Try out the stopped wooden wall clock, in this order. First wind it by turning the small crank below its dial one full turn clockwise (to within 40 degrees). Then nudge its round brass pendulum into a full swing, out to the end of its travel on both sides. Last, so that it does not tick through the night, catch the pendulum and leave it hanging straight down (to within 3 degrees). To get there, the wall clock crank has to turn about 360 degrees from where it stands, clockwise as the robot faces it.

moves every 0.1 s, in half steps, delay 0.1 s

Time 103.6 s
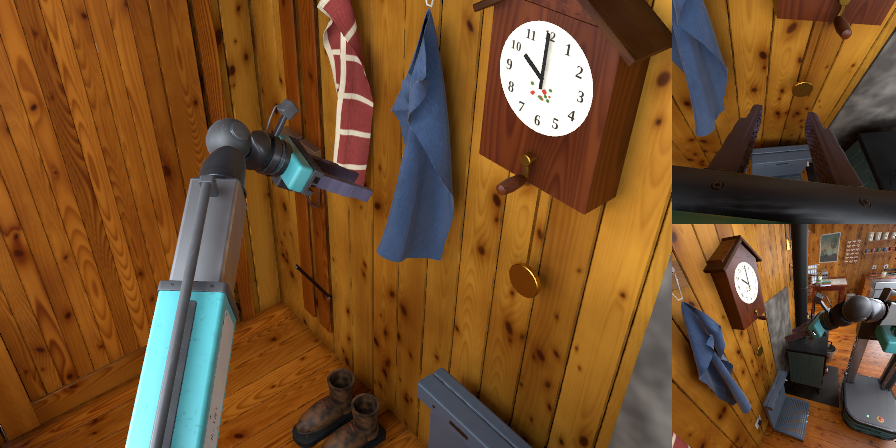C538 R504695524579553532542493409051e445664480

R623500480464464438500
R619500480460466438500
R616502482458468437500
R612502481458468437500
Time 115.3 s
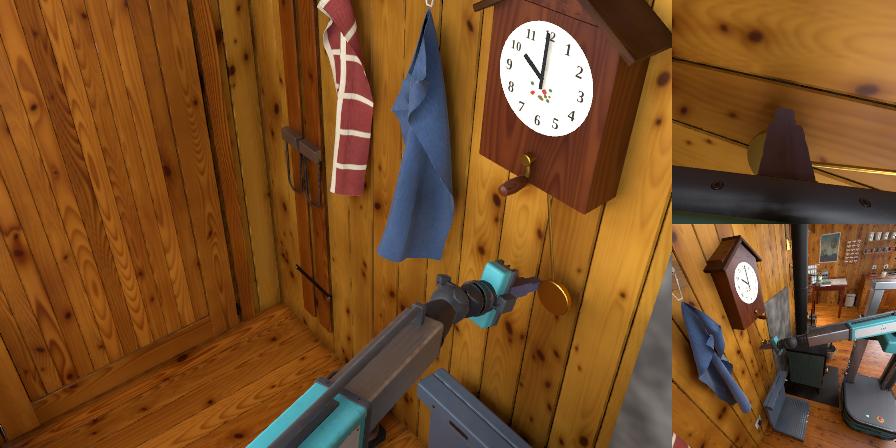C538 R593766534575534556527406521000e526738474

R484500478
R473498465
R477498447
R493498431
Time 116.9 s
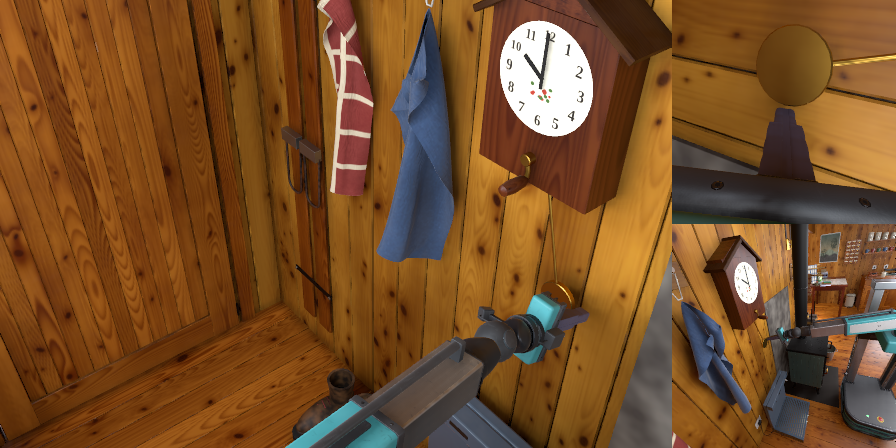C538 R610765510575534556527406521000e540737453

R460510560
R446512577
R446512575
R456508560
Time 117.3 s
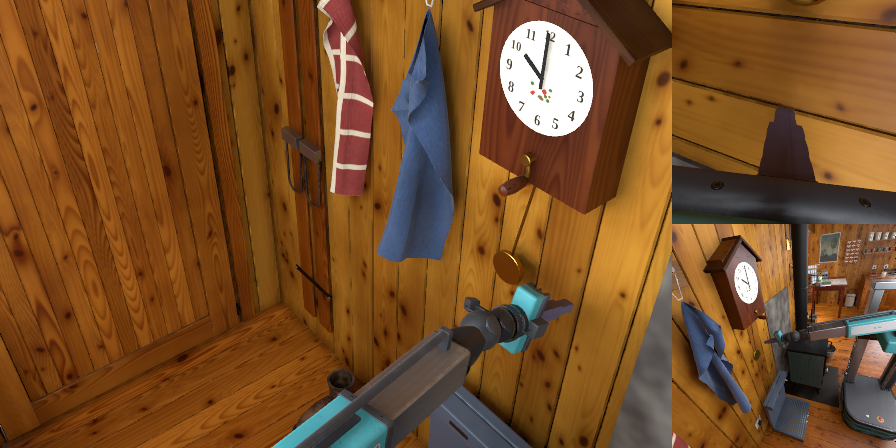C538 R603767520575534556527406521000e534739462

R470506539
R486502521
hold
hold
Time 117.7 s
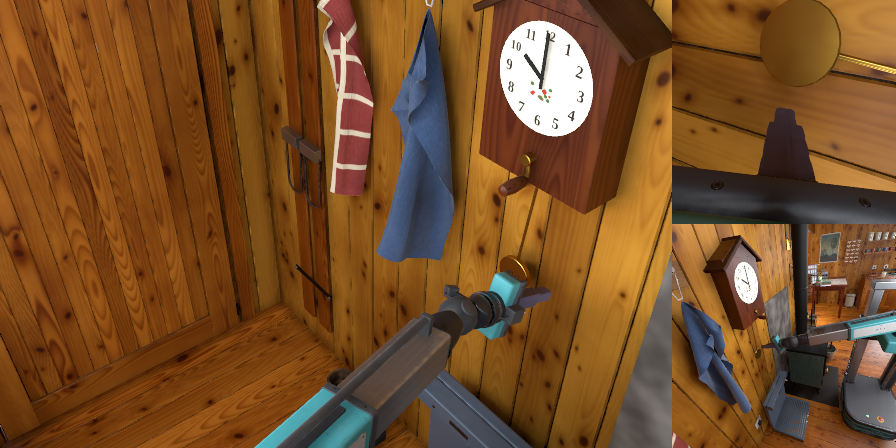C538 R596769529576534556527406521000e529740470

hold
hold
hold
hold
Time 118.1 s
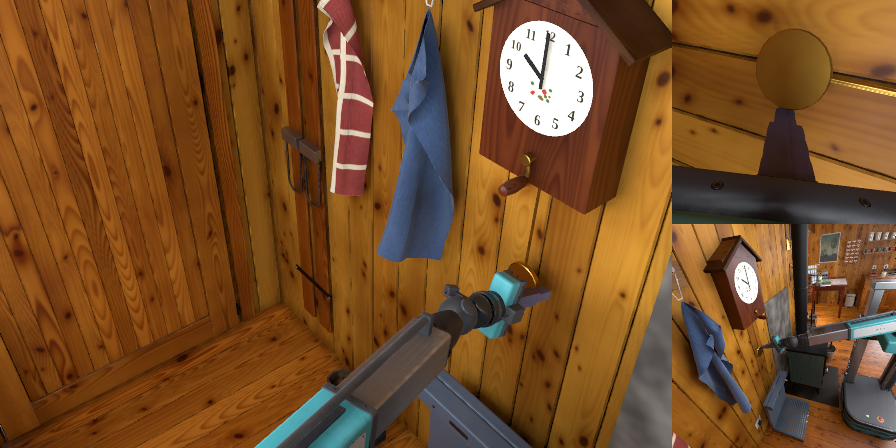C538 R596769529575534556527406521000e529740470

hold
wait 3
R498500498
R491500493
R481500486
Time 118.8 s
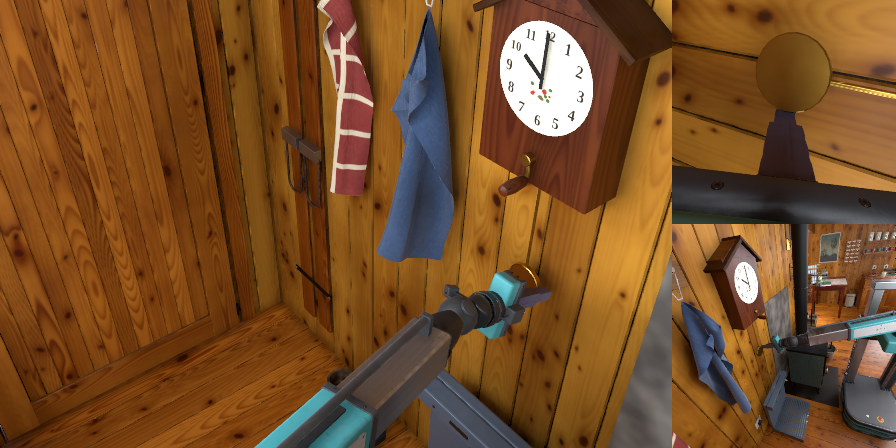C538 R596769529575534556527406521000e528740470

R470500475
R463500468
R465500470
R472500477
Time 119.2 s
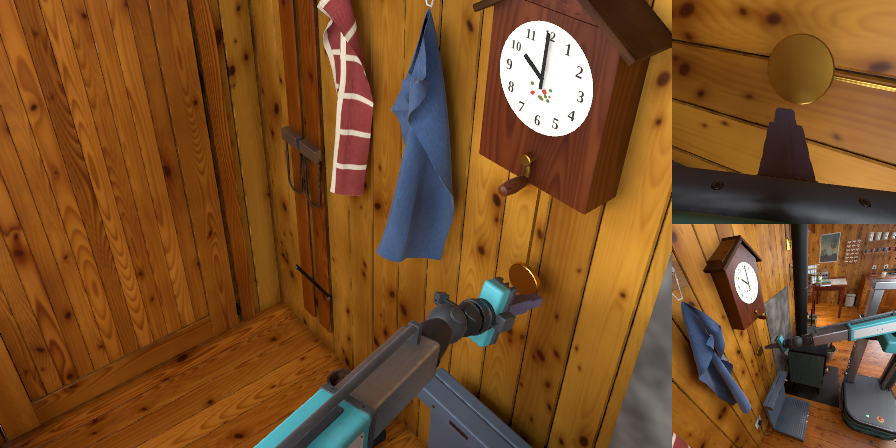C538 R590769523575534556527406521000e523740465

R485500488
hold
hold
R472500479500500500540
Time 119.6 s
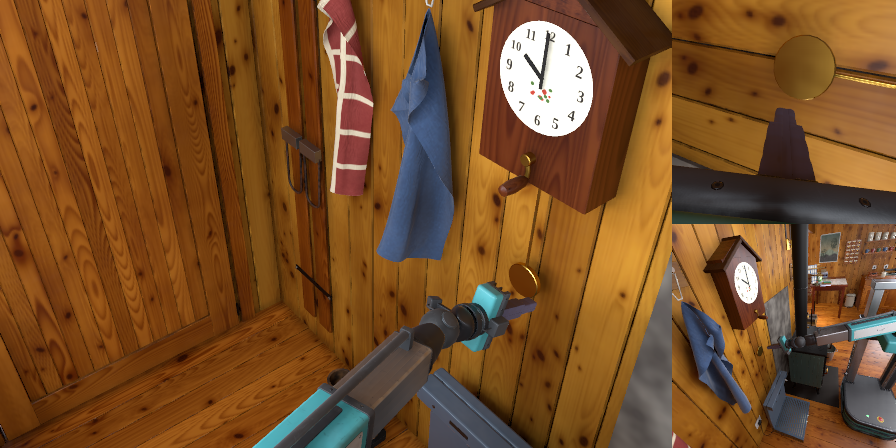C538 R587769521575534556527406521000e520740462

R442500458500500500540
R431500449500500500540
R440500456500500500540
R464500474500500500540
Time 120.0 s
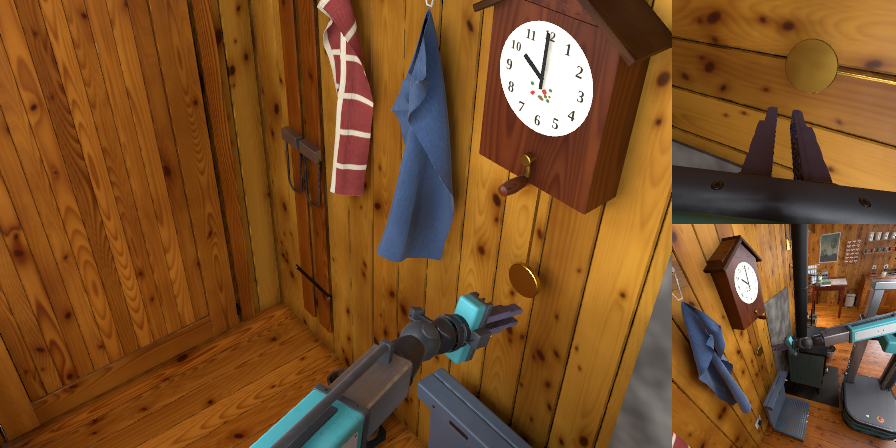C538 R575769512575534556527406521038e508740452

R487500491500500500540
R500500500500500500540
R502500502500500500540
R500498502500500500531
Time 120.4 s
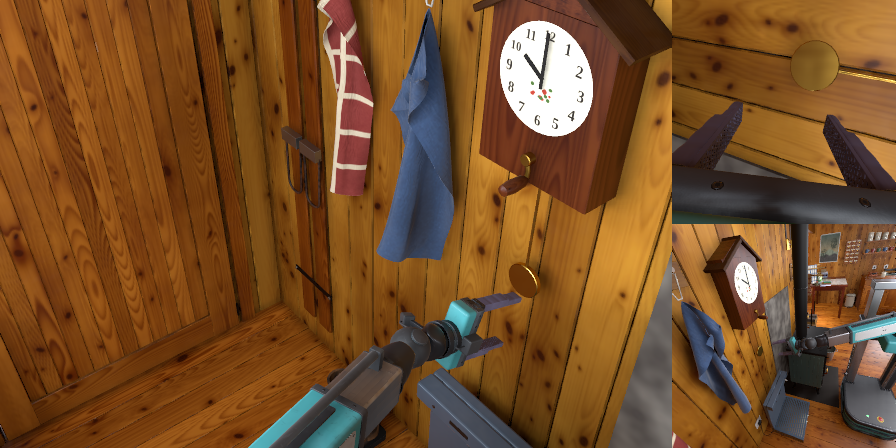C538 R573769511575534556527406521107e507740451

hold
R500500500
hold
hold
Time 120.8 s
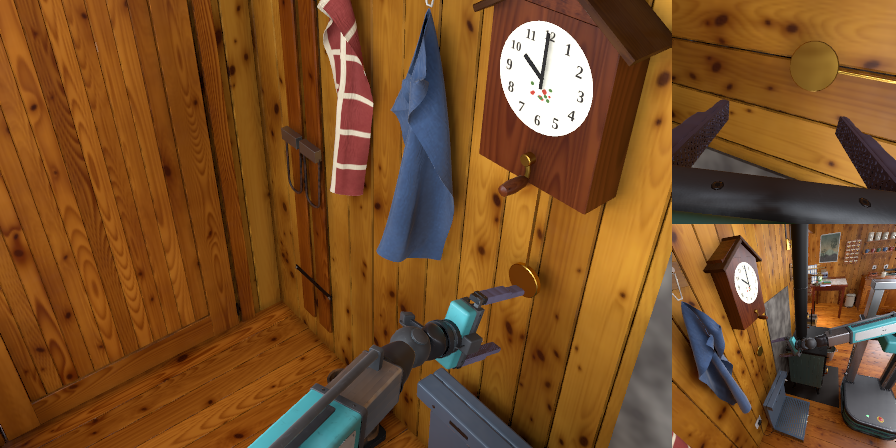C538 R573769511575534556527406521128e507740451

hold
hold
hold
hold
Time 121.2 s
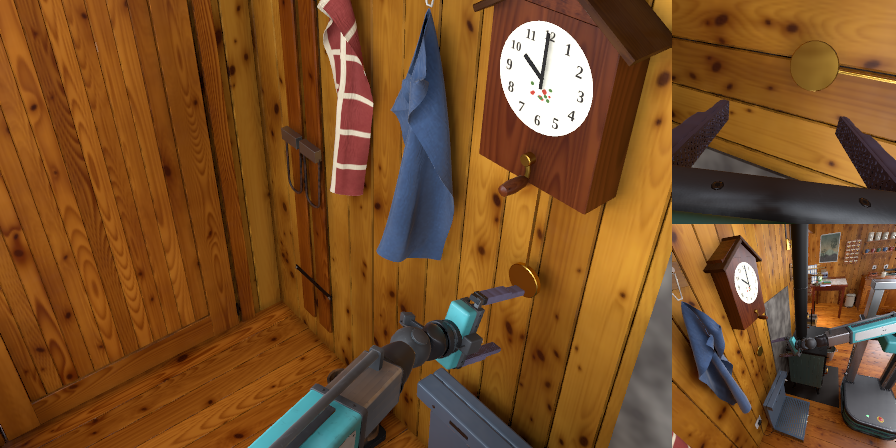C538 R573769511575534556527406521128e507740451

done
